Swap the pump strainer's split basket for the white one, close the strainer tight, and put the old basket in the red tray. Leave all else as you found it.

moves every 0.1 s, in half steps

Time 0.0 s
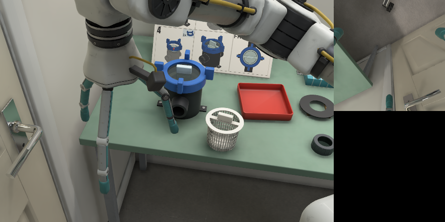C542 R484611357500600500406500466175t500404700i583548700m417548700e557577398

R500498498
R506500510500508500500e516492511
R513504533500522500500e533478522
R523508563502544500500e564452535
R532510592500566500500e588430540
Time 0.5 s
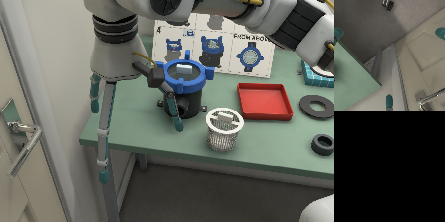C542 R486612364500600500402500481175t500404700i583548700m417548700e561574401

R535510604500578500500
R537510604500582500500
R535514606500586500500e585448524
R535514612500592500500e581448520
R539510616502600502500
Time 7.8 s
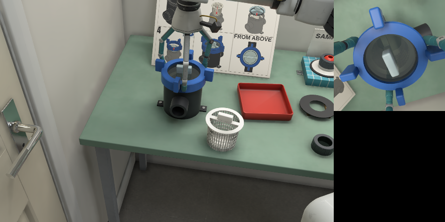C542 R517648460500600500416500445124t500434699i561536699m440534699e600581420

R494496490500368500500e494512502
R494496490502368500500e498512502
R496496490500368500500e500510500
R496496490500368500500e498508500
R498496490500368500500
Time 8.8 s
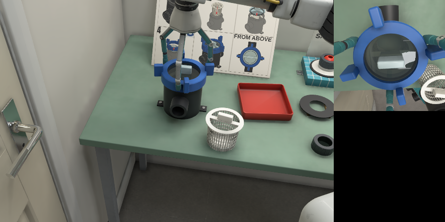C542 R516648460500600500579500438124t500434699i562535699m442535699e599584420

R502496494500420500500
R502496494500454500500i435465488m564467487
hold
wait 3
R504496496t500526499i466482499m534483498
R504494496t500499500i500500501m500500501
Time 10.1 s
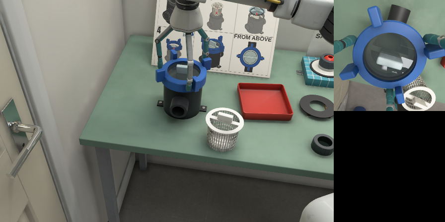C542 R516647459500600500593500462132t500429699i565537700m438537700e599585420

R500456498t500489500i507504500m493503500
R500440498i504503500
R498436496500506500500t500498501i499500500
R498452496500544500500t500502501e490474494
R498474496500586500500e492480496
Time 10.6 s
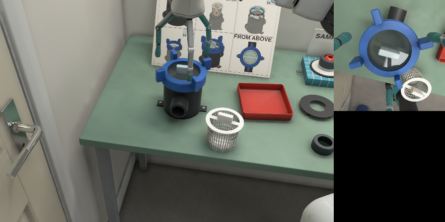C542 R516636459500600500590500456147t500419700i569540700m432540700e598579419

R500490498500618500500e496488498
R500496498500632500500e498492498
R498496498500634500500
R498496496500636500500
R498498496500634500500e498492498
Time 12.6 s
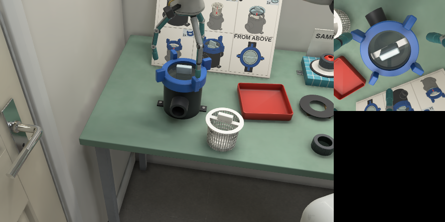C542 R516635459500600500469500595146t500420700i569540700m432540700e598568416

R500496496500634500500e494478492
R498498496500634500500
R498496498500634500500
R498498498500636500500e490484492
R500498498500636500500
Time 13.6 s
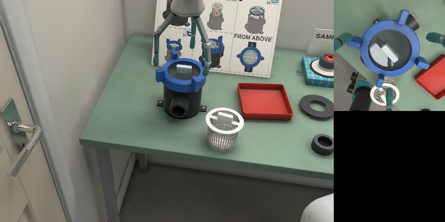C542 R516637459500600500598500518146t500420700i569540700m432540700e597560413

R500558498
R500554500
R500536498500500500500
R498522496
hold
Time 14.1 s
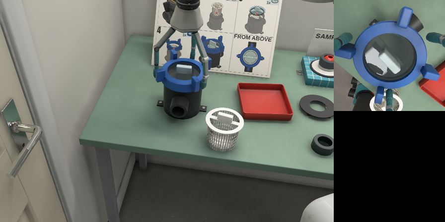C542 R516647459500600500599500516146t500420700i569540700m432540700e597565415

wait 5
R500496498
hold
hold
R500498498t500504500i495497500m505497500
Rt500510500i491495500m509494500
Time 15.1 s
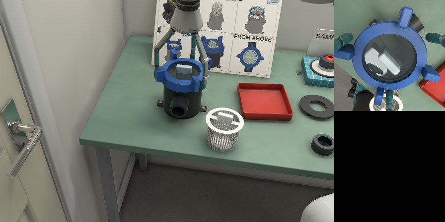C542 R516648460500600500599500516140t500423700i566538700m434538700e597565415

Rt500511500i490494500m510494500
Rt500511500i490494500m510494500
Rt500500499i498499500m502499500
Rt500517501i476487501m524486501
Rt500537499i453473496m548472496
Rt500552495i437464488m564463487
R498496496500486500500i437464487
R500496498500460500500t500549495
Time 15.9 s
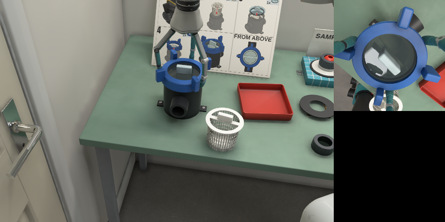C542 R516648460500600500598500518124t500432699i559535700m441535699e597565415

R500496496500428500500
R500496496500398500500e506520506
R500494496500378500500
R500494498500368500500e502520506
R500494498500364500500
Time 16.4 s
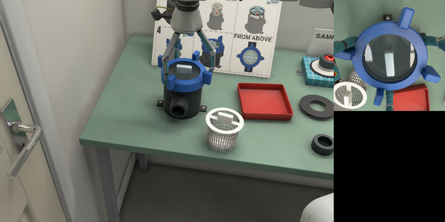C542 R516648459500600500562500578124t500432699i559535699m441535699e598569416

R500494498500364500500
R500494498500364500500e502522506
R500494498500366500500
R500494498500366500500
R500494498500366500500e500518504
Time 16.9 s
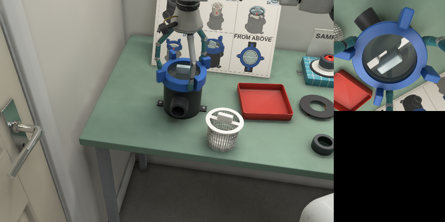C542 R516648459500600500468500595124t500432699i559535700m441535699e600573418

R500494498500364500500
R500494498500364500500
R498494498500364500500e494520504
R498494498500364500500
R498494498500364500500e492512502
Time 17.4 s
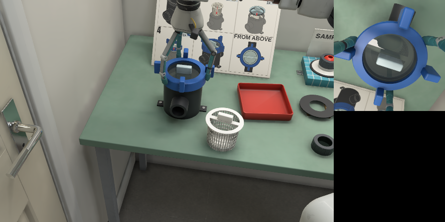C542 R517647460500600500403500524124t500432699i559535700m441535700e600576419

R498494498500366500500
R498494496500366498500
R498494496500364500500e494514502
R498494496500364500500
R498494496500364500500
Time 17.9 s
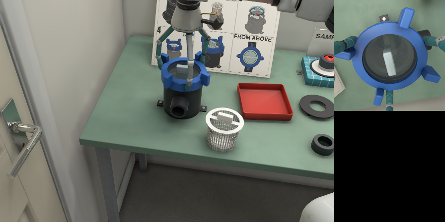C542 R517647460500600500428500431124t500432699i559536700m441535699e600579419

R498494496502364500500e494512502
R498494496502364500500
R500494496500366500500
R500494496500366500500e492508502
R500494496502364500500
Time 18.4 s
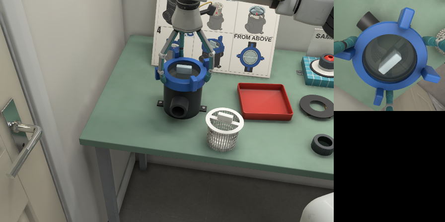C542 R516647460500600499519500402124t500432699i559536700m440535699e600582420

R500492496502364500500
R500494496500374500500e496508500
R500494496500390500500i439462487m564464487
R500494496502420500500
R500494496502454500500
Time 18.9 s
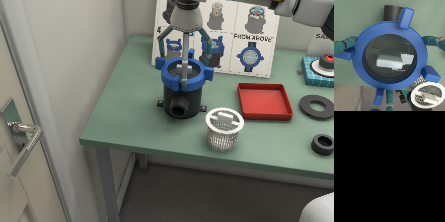C542 R516647460500600500587500451124t500432699i559535699m441535700e600583420

hold
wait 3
R502492496t500525500i467480499m533481499
Rt500499500i500500501m500500501
R500490496i501501500m499500500
R500490496t500499500i501501500m499501500
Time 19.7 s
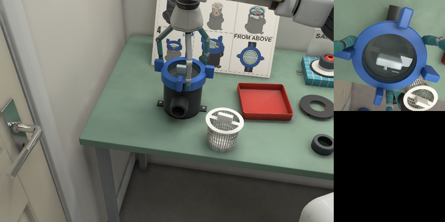C542 R516647460500600500591500458129t500429699i561536700m439535700e600583420

Rt500499500i501501500m499501500
R500490498t500499500i502501500m499501500
R500474498t500492500i507504500m493504500
R500454496t500490501
R498440496t500493501i504502500
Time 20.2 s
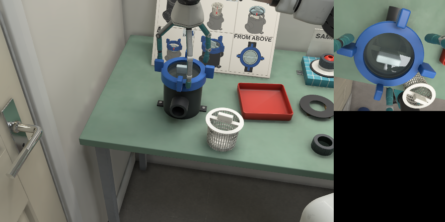C542 R517643460500600500591500458144t500421699i568540700m433539700e600581420

R498438496500506500500t500499501
R498454496500540500500t500502500e490470492
R498474496500578500500
R498488498500608500500
R498496498500618500500
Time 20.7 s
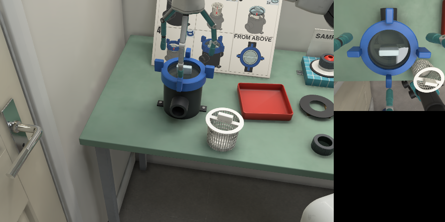C542 R517634460500600500570500428146t500421700i568540700m432540700e598576418

R498498498500622500500e494494498
R500498496500622500500
R500496496500622500500e498486496
R500496496500622500500
R498496496500622500500
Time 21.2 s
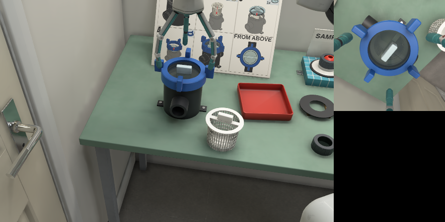C542 R517634460500600500487500401146t500421700i568540700m432540700e599573418

R498498496500622500500e492492498
R498500498500622500500
R500498498500622500500e498490496
R500496496500622500500
R500496496500616500500e494486496
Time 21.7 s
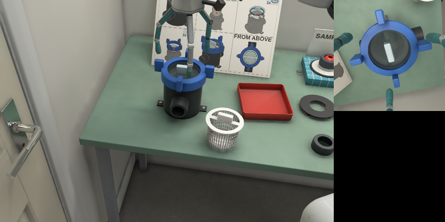C542 R517634460500600500414500449146t500421700i568540700m432540700e598571417

R498500496500594500500
R498508498500566500500
R498528498500538500500
R500548498
R500558498
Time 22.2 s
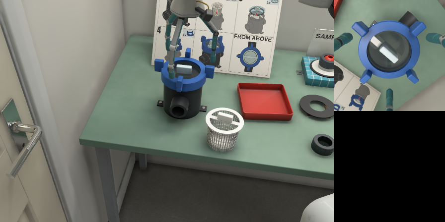C542 R516638459500600500400500495146t500421700i568540700m432540700e598571417

R500554498
R498538496e502518504
R498522496
R500508496
hold
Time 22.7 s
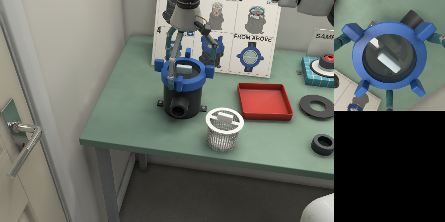C542 R516646460500600500400500495146t500421700i568540700m432540700e599575418

hold
hold
Rt500502500i499499500m502499500
Rt500508500i494496500m506496500
Rt500512500i491494500m510494500
Rt500512500i491494500m510494500
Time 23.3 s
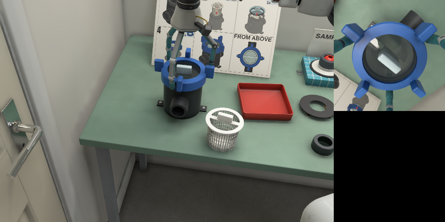C542 R517647459500600500400500495131t500429700i563536700m437536700e600575418

Rt500511500i490494500m501499500
Rt500509501i489494501m512493501
Rt500527500i465480499m537479499
Rt500545496i443467491m560465491
R498498498500496500500t500550494i437464488m564463488
R498496498500472500500m564463487
R496494498500444500500
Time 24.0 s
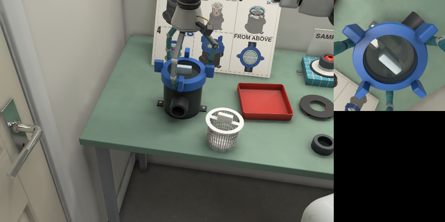C542 R517647460500600500401500487124t500434699i560535700m439536700e600575418

R496494498500416500500e492510502
R496492498500398500500i437464487
R496490498502386500500
R494490498502382500500e492510502
R494490496500382500500e492508500
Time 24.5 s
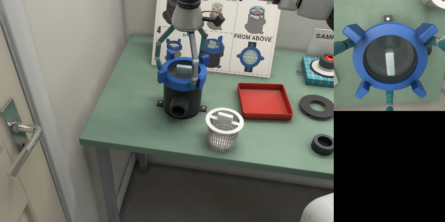C542 R517647460500600500437500422124t500434699i560535700m439536700e600577419

R494488496500382500500e492508500
R494488496500382500500e494512500
R494488494502382500500e494514502
R496490494502382500500i436465487e496510502
R496490494500384500500e494508500
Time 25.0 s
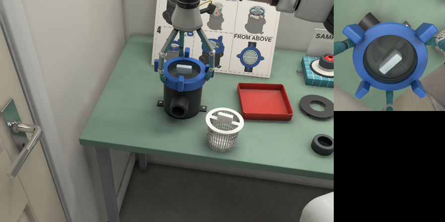C542 R516646460500600500518500402124t500434699i560535700m439536700e599579419

R496490494500392500500e494508500
R496494494500408500500e496510500
R498498494500440500500
R498496496500470500500
hold
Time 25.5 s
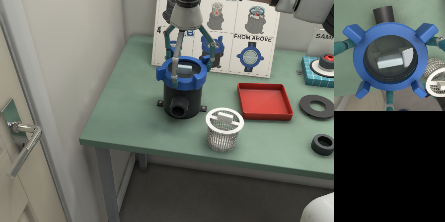C542 R516646460500600500563500423124t500434699i560535700m439536700e599580419

hold
hold
R500472496
R498448496
R490422494i435466487m565463487
R476416489m564463488
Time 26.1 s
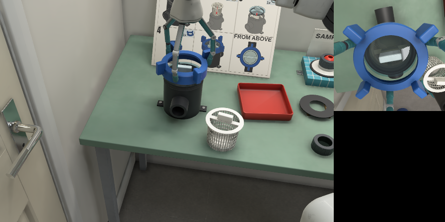C542 R516639460500600500564500423124t500435699i560536700m439537700e598577419

R445436479e435472475
R413464466e405484468
R388492457e388496457
R378506454e376504446
R378520454
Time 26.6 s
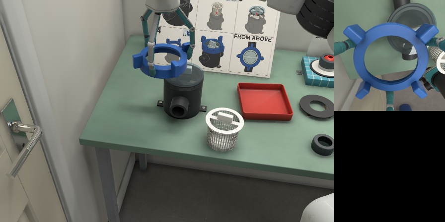C542 R498632454500600499564499423124t500435699i559536700m439537700e579573411

R384532455
R396554457
R412574464
R439598475t500546495m564464488
R467612484
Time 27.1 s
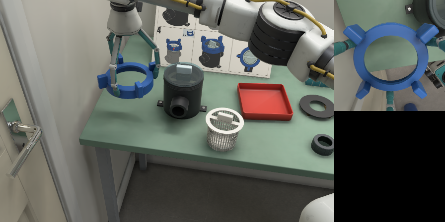C542 R477645446500600499564499423124t500435699i559536700m439537700e555582397

R488620493e498560506
R498618496
R502604496
R502588494
R502566496
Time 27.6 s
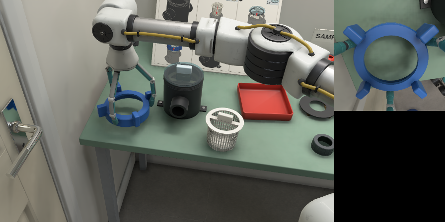C542 R475669445500600500564499423124t500435699i559536700m439537699e556594400

R502546498
R502526498
hold
hold
Ri435466487m565465488
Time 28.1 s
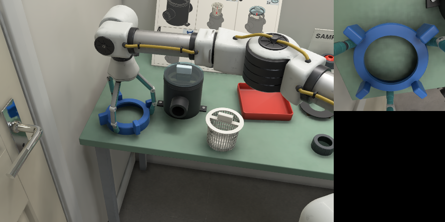C542 R475676445500600500564500423124t500435699i559537699m439537699e555598399

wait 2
Rt500524500i466482499m534482499
R502496496t500499500i500500501m500499500
Ri501500500m499500500
R502494496t500499500i501500500m499500500
Rt500499500i501501500m499501500
R502490496t500498500i501501500m498501500
R502472496t500488500i507503500m493503500
R502450496t500488500i508503500m491503500
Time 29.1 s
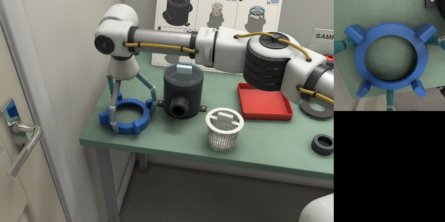C542 R475674445500600500564500423136t500428699i564539700m434540699e556597400

R502418496i505501500m495502500
R502394496t500498500i500499500m500499500
R502376496500504500500i499499500m503498500e485438479
R506372496500512500500t500501501e485432475
R526378503500528500500
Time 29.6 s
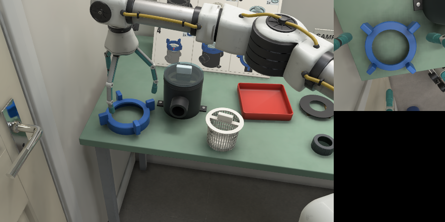C542 R475653446500600500562500421147t500420699i569540700m431540699e555586398

R550390510500544500500
R581416522500558500500
R603442529500564500500e611460565
R615468531498564500500
R617482533498564500500
